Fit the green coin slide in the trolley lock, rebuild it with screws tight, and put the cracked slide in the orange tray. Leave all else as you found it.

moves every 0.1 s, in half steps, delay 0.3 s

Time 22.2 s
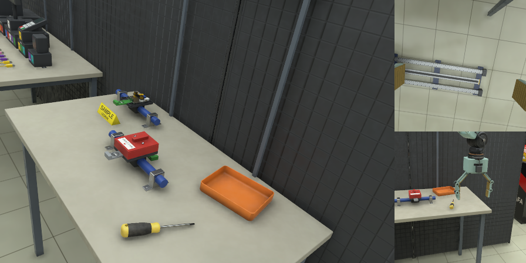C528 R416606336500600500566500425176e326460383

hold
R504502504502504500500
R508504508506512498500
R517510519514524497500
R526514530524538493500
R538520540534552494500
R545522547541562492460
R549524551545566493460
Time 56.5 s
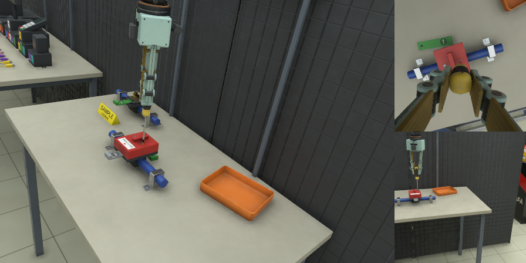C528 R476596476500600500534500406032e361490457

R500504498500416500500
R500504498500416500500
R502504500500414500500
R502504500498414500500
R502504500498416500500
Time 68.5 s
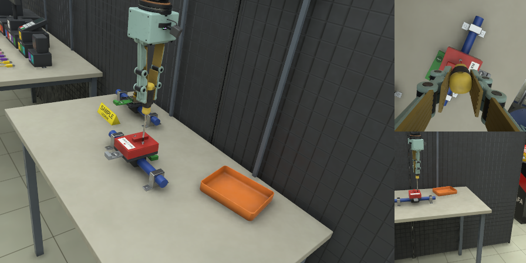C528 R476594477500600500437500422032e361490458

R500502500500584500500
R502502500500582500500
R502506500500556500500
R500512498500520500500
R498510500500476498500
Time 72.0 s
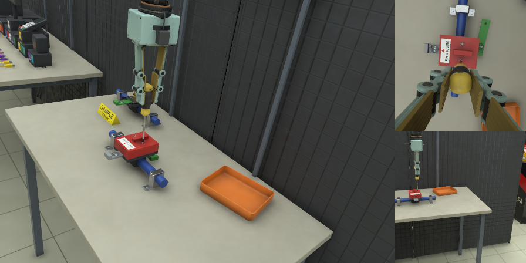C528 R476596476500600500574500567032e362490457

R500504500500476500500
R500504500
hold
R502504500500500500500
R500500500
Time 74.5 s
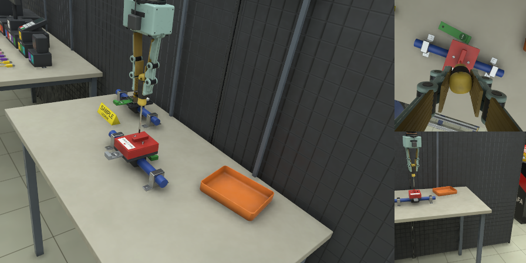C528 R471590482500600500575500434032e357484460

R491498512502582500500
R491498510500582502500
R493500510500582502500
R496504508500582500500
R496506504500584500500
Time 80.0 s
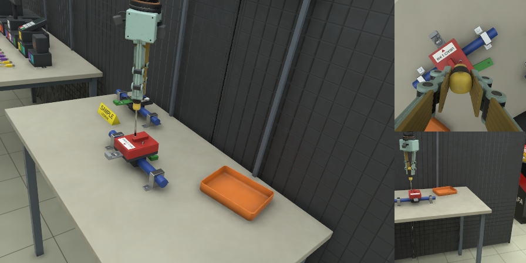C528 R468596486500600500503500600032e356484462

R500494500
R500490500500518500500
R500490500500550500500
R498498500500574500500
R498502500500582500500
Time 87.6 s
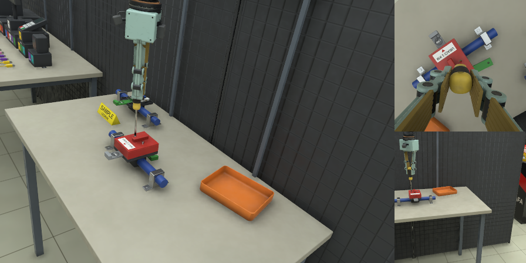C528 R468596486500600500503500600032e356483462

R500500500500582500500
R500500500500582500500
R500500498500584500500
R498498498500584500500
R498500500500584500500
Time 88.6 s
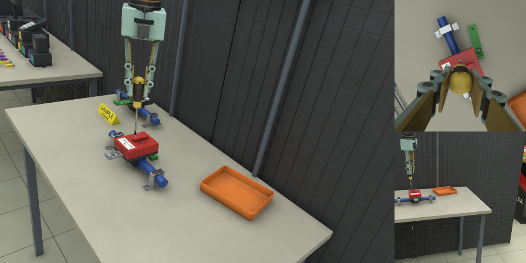C528 R468595486500600500600500509032e355483462

R498500500500584500500
R498500500500584500500
R500498500500584500500
R500500500500582500500
R500500500500582500500
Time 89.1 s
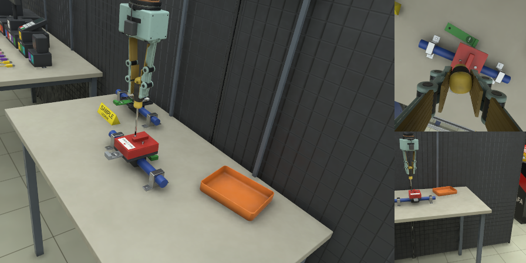C528 R468595486500600500578500438032e355483462

R500500502500584500500
R500500502500584500500
R500500500500584500500
R500498500502584500500
R500498500502584500500
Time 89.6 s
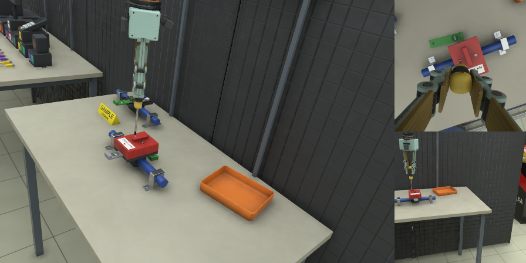C528 R468595486500600500513500401032e355483462

R500500500500584500500
R500500500500584500500
R502500502500582500500
R500500500500584500500
R500500500500584500500
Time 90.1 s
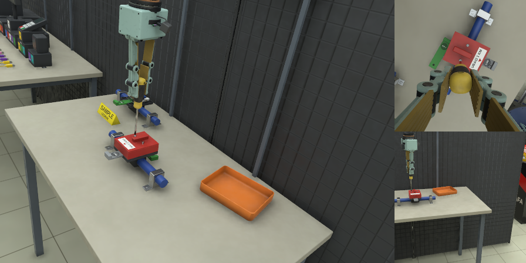C528 R468595486500600500440500420032e356483462

R500502500500584500500
R502502500500580500500
R502506500500554500500
R500510500
R498510500500478500500
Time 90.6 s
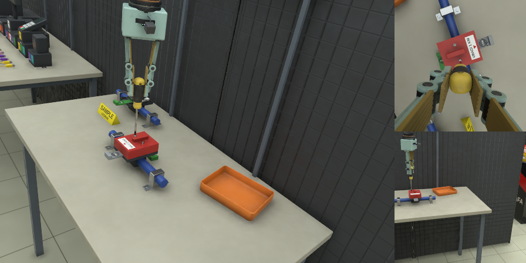C528 R468595486500600500401500484032e356483462

R498506500500442500500
R500504500500420500500
R500504500500414500500
R500504500500414500500
R500504500500416500500
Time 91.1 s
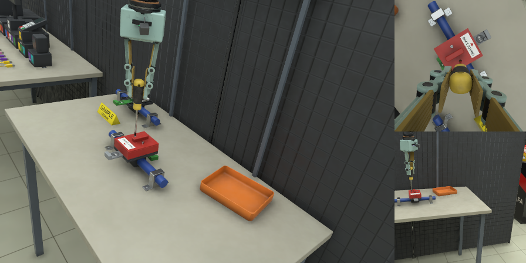C528 R468596486500600500401500489032e356483462

R500504500500414500500
R500504500500414500500
R500504500500414500500
R500504500500414500500
R500504500500414500500
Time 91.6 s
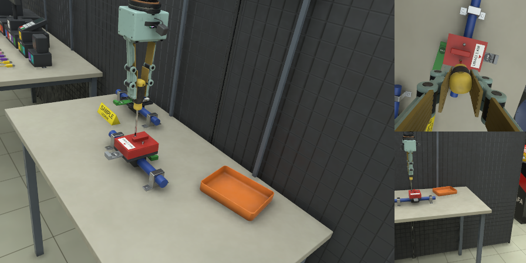C528 R468596486500600500436500423032e356483462

R500504500500414500500
R500504500500414500500
R500504500500414500500
R500504500500414500500
R502504500500414500500
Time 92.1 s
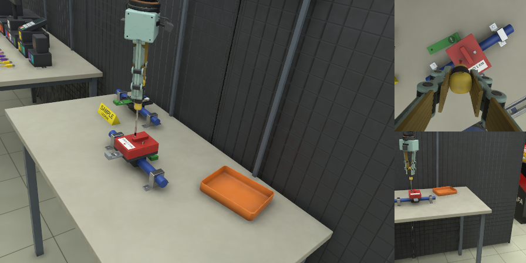C528 R468596486500600500507500400032e356483462

R500504500500414500500
R500504500500414500500
R500504500500414500500
R502504500500414500500
R500504498500414500500
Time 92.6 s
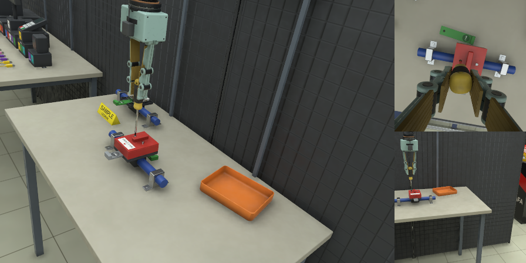C528 R468596486500600500575500434032e356483462

R502504500500414500500
R502504500500414500500
R500504500500414500500
R500504500500414500500
R500504500500414500500
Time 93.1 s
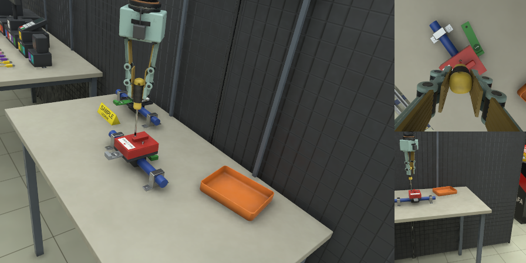C528 R468596486500600500600500504032e356483462

R502504500500414500500
R502504500500414500500
R500504502500414500500
R500504502500414500500
R500504502500416500500
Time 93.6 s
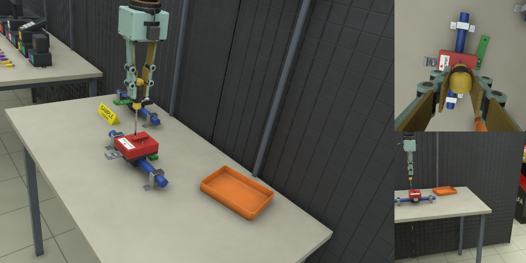C528 R468596486500600500569500572032e356483462

R500504500500436500500
hold
R500504500500492500500
hold
R502504500500498500500
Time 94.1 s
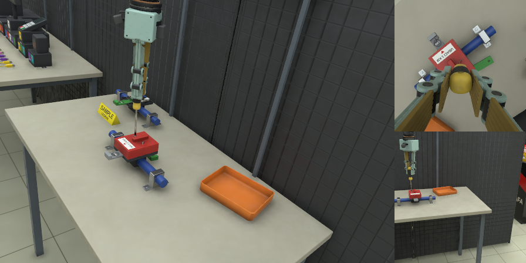C528 R468596486500600500505500600032e356484463

R500500500
R500492500
R500490500500520500500
R500490500500552500500
R500498500500576500500
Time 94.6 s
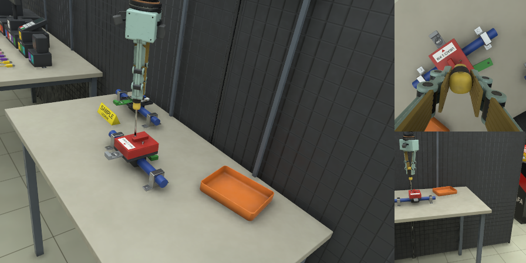C528 R468596486500600500502500600032e356484462

R500500500500584500500
R500498498500584500500
R498498498500582500500
R498500500500582500500
R500500500500584500500
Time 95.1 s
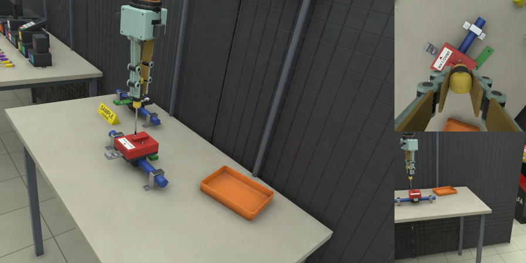C528 R468595486500600500548500588032e356483462

R500500500500584500500
R500500500500584500500
R498500500500584500500
R500498500500584500500
R500498500500584500500
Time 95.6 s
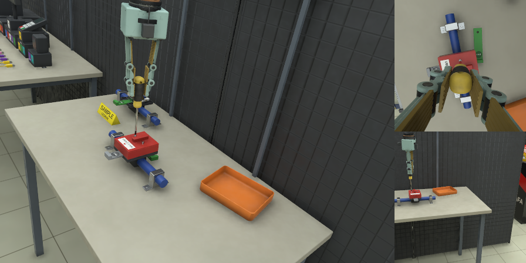C528 R468595486500600500595500530032e356483462

R500500500500582500500
R498500500500582500500
R500500500500584500500
R500498502500584500500
R500500502500584500500
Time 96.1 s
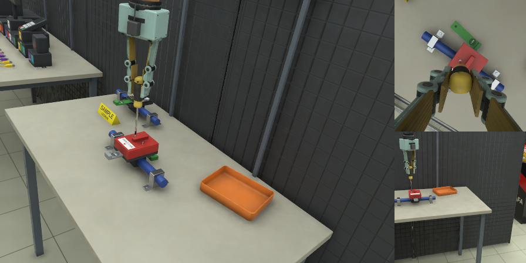C528 R468595486500600500590500456032e355483462

R498500500500584500500
R500500500500584500500
R500500500502584500500
R500500500500584500500
R500498500500584500500
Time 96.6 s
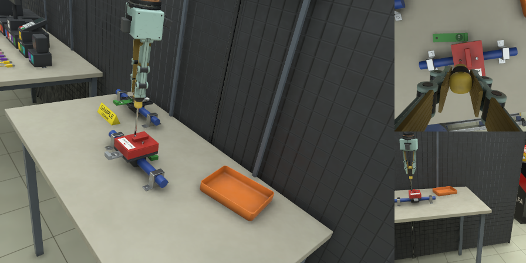C528 R468595486500600500534500406032e355483462

R500498502500582500500
R500500500500582500500
R500500500500584500500
R500500500500584500500
R500500502500584500500
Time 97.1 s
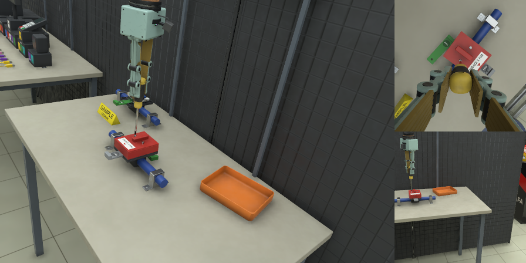C528 R468595486500600500459500409032e355483462

R500500502500584500500
R502500500500584500500
R500500500500582500500
R500506500500568500500
R500510500500536500500
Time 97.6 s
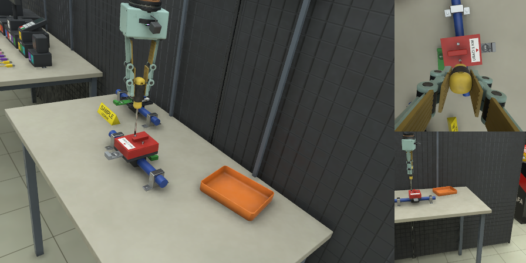C528 R468595486500600500407500463032e356483463

R500512500500494500500
R498506500500452500500
R500504500500426500500
R500504500500416500500
R500504500500416502500
